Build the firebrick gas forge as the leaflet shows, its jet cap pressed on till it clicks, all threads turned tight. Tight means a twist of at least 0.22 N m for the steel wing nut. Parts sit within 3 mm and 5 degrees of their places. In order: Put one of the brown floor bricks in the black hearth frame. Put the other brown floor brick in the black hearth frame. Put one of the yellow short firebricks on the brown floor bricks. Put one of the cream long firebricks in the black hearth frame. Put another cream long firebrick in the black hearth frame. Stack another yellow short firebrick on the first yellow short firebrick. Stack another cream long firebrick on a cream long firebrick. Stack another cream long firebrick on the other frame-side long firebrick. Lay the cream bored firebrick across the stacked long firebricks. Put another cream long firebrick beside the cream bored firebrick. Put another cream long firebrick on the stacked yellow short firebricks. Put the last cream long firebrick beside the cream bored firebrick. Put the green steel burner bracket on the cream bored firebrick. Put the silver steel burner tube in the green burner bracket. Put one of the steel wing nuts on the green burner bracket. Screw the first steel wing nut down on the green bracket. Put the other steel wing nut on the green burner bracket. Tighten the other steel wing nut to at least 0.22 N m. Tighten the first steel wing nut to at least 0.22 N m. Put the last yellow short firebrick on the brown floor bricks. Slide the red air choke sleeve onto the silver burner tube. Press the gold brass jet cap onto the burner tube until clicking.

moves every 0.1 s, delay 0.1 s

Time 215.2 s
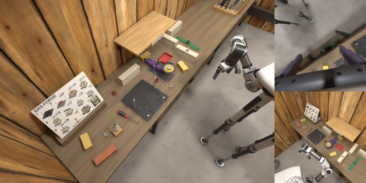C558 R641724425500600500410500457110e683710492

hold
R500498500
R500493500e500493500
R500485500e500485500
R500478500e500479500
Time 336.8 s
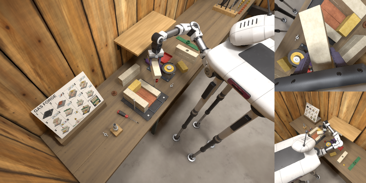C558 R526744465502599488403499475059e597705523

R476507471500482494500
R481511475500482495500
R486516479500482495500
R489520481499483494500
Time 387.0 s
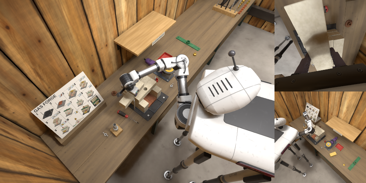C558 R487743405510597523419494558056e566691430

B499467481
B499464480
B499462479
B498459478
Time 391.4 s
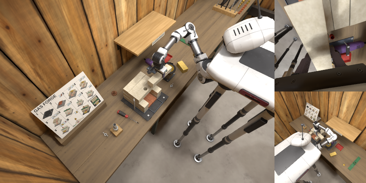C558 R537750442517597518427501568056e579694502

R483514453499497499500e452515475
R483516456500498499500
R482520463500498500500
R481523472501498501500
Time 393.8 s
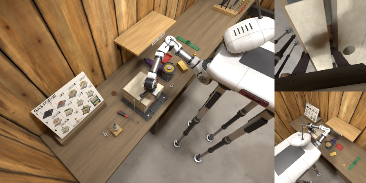C558 R525774416517597520423500564066e553705485

R501493502507500509500
R502490503510500512500
R502491502509500511500e501486492
R501493502507500508500e497500496
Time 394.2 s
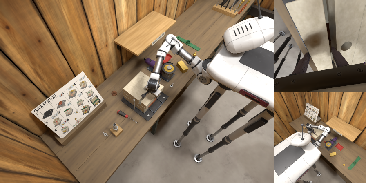C558 R525771417504595530424484563064e554699483

R501494502506500507500e496503497
R500496503505500506500e498499497
R497498504
R494499505
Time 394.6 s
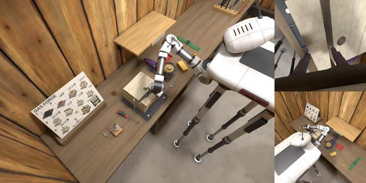C558 R525769418495593537426472561064e553699482

R492500507
R493500506
R495500505
R496500503
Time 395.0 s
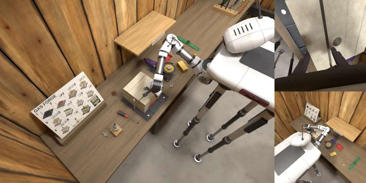C558 R523768420495593537426472561064e554700483

hold
hold
hold
R501490499
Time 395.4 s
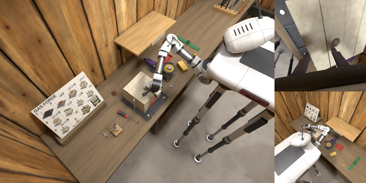C558 R522768421496593537426472561064e554700483

R501480501500499501500
R498478513498498504500
R495482528496497507460
R491486541494496509460
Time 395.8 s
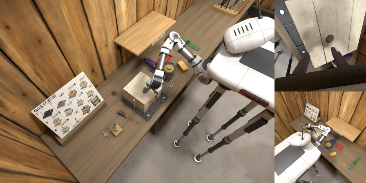C558 R521760426489593534426470560064e561696490

R489489547493496510460
R488493549494496510460
R488496550494496510460
R488499550494496509468
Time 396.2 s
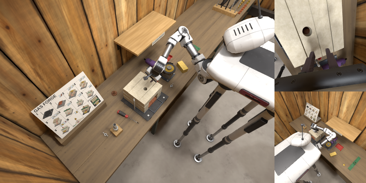C558 R516757447474594524427465559022e582701508

R488501550494496510500e548529529
R489504546495496510500
R490507542495496509500
R492509533496497508500
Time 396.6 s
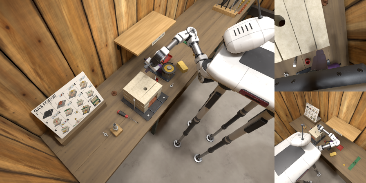C558 R511758467460591514429460558000e601713519

R495510524497497507500
R497507512
hold
hold
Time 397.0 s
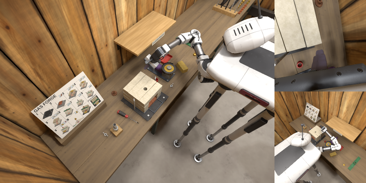C558 R509761473454588510430457557000e608719521

hold
R500512498
R498525497
R497529496499500500500
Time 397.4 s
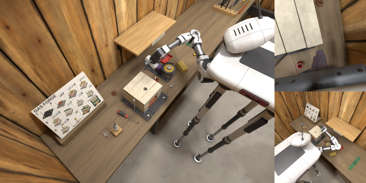C558 R509766473455589510430457557000e607721521

R497524496
R498514496
R498505496
R497500497
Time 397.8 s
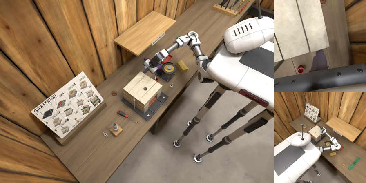C558 R508773471455589510430458557000e605725521

R497499497
hold
R499500499
hold
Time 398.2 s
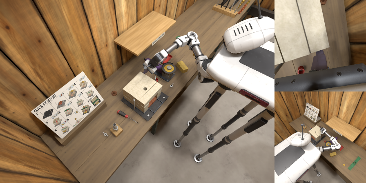C558 R507773470455589510430458557000e604724521

hold
R501490501
R505480505
R516480516501501498500
R527487527501501495540
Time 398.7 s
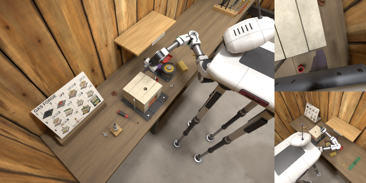C558 R510767473456589510430458557000e608721521

R535494534500501494540e542501503
R539499538500502494540e548506502
R540501540501502495540
R540501541501502494540
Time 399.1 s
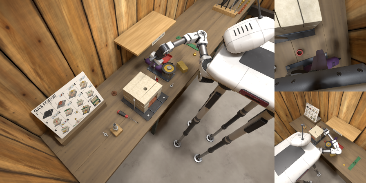C558 R526765489463592512428463559009e628722522

R540502541500502494540
R539503541500501494540
R539504541501501494500
R539504541501502494500
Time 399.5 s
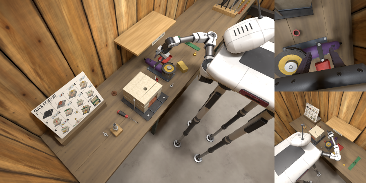C558 R543766507471595513426469560064e647724519

R539504541501502495500
R539504541501501495500
R539504542500501494500
R538505542500502494500e522504489
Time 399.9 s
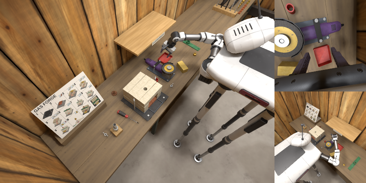C558 R559768525479597514425475561064e661725513

R538505542501502494500e521504489
R538505542501501494500
R538505542501501494500
R538505542501502494500
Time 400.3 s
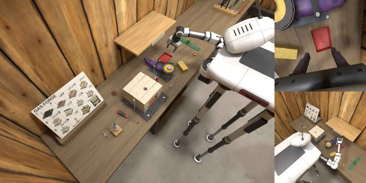C558 R576770543487598515424480562064e669726509

R538506542501502495500
R538506542501502495500
R538506542501502494500
R538506542501502494500
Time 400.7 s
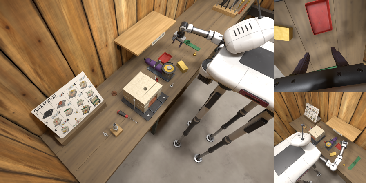C558 R592773561495599516425486564064e672725507

R538507541501502494500
R539508541501502494500
R538509541501502494500
R538510541501502494500
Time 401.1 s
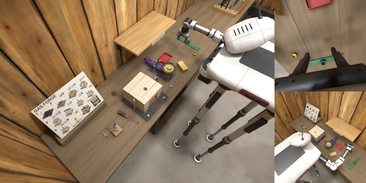C558 R608776579504598517426492567064e671725507

R538512540501502495500e492505506
R538513539501502495500e489508509
R535517536501502494500
R530519533502502494500
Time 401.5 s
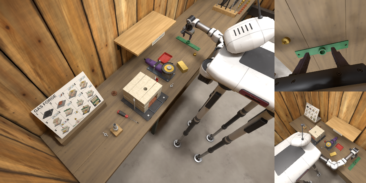C558 R625782596513598517427497569064e667727510

R523520525502502496500
R516518517501502497500
R508511509
R502504503
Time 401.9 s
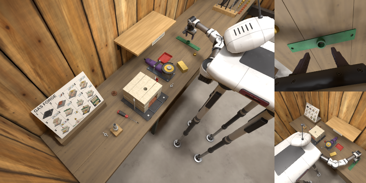C558 R632789604518597518429500571064e663730513

hold
hold
R500513503
R501526506500500499500
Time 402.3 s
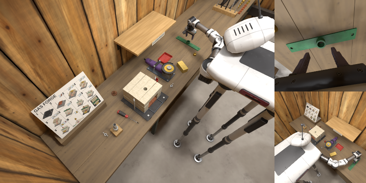C558 R632791604518597518429499571064e663731513

R503533506
R504532506
R505528505
R503521504
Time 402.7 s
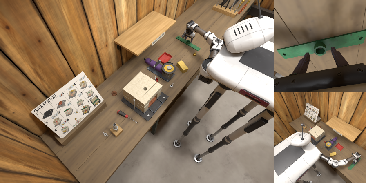C558 R634804607519597518429500571064e660738514

R501511502
hold
hold
R500500500501500500463
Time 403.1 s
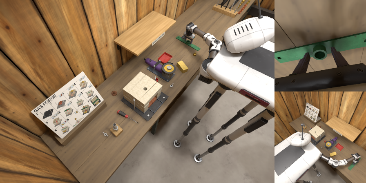C558 R634807607519597518429500571064e659739515

hold
R500500500500500500500
hold
hold
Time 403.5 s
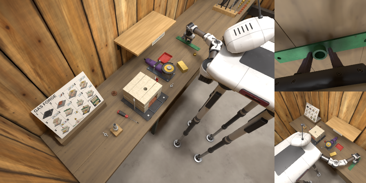C558 R634807607519596519429500571040e659739514

hold
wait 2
R500491500
R499482499
R495469492500503501500
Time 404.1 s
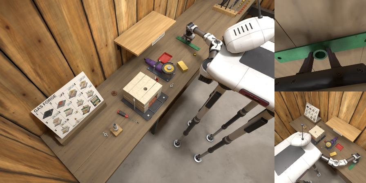C558 R634805607519597518429500570040e660738514

R489458482500507502500
R482458471500509503500
R477463463501509503500e520487489
R474469458500509502500e518488488
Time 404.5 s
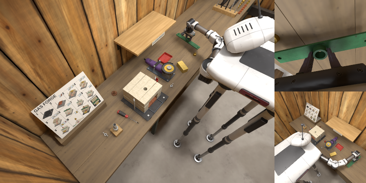C558 R627790596517597516438498578040e666731511

R473471457500509503500
R472473456500509503500
R472474456500509503500
R472477455499509502500
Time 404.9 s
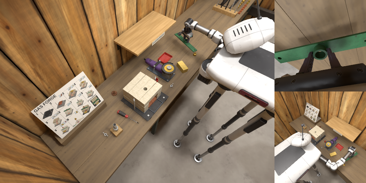C558 R616779578515598514450495586040e672725507

R471478454499509502500
R471478454500509502500
R471479454500509502500
R470480454499509502500e497479499
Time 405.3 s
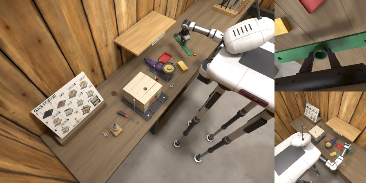C558 R603771558514598512462495592040e673721506

R470482454499509502500e494476500
R470482453499509502500e491481502
R470483453499509501500e488485504
R469483454499509501500
